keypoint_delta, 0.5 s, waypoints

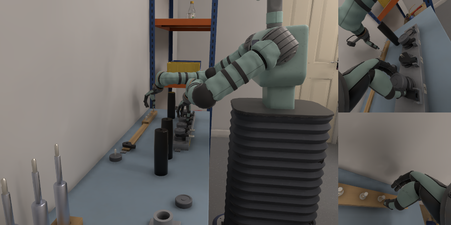R -112 370 1566, 0 100 0, -78 0 62, 33, tips 13 17 105, 18 62 105, 3 62 105. L 81 372 1314, 0 100 0, 52 0 -85, 41, tips 12 -12 104, 19 -65 105, 3 -67 105. Base. Camera 451, 0 25 97, 100 -1 0

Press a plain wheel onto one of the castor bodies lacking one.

R502500499495499504502499498t500501500i500499500m500499500 L501499499493500513508499488t502477495i499513498m500510498 B500500500
